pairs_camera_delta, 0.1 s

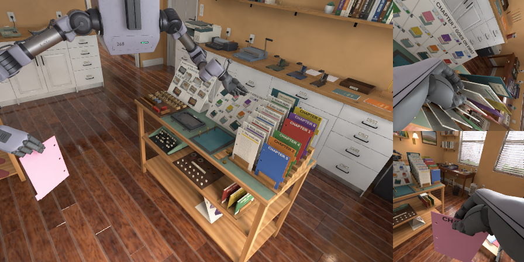R -566 61 822, 25 49 84, 92 16 -36, 0, tips 15 42 124, 21 53 126, 5 53 125, -12 43 55, -28 40 51. L 273 -222 1273, 72 56 -40, -26 -31 -91, 13, tips 15 -33 125, 22 -61 126, 5 -61 125, -11 -40 66, -27 -38 60. Base. Camera 867, 8 -82 -56

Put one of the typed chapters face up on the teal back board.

R: position x=+0 y=+0 z=+0 rotation rx=-0.1 ry=-0.1 rz=+0.1 thumb thumb_x=+5 thumb_y=+26 thumb_z=-12 index index_x=-1 index_y=-17 index_z=-8 middle middle_x=+0 middle_y=-10 middle_z=-6 ring ring_x=+0 ring_y=-1 ring_z=+1 little little_x=+0 little_y=+0 little_z=+0 | L: position x=+6 y=+2 z=+16 rotation rx=+2.5 ry=+1.1 rz=-7.9 grip=-1 thumb thumb_x=+0 thumb_y=+0 thumb_z=+0 index index_x=+0 index_y=+0 index_z=+0 middle middle_x=+0 middle_y=+1 middle_z=+0 ring ring_x=+0 ring_y=+0 ring_z=+0 little little_x=+0 little_y=+0 little_z=+0 | base forward=+0 left=+0 turn_left=+0.0
